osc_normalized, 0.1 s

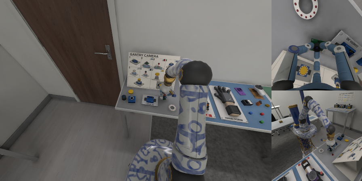R 570 24 46, 0 0 -100, -5 100 0, 20, tips 0 -17 147, 15 9 146, -16 9 147. Base. Camera 17 163 728, 65 10 -76, 15 -99 0

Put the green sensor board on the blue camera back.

[-0.009, 0.051, 0.026, -0.003, -0.001, -0.289, 0.93, 0.000, 0.006, -0.006, -0.006, 0.000, -0.006, 0.006, -0.006, -0.006, 0.000, 0.000, 0.000]
